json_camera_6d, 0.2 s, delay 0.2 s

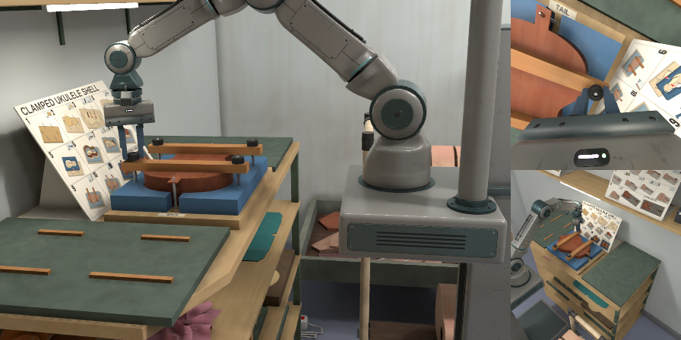R -289 -39 1353, 3 96 29, -96 11 -26, 26. Base. Camera 1346, -4 -96 -28
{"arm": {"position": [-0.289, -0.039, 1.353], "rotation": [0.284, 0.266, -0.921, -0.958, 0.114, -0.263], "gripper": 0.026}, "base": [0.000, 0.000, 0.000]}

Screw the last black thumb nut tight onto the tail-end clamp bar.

{"arm": {"position": [-0.288, -0.036, 1.353], "rotation": [-0.554, 0.258, -0.791, -0.832, -0.128, 0.540], "gripper": 0.000}, "base": [0.000, 0.000, 0.000]}
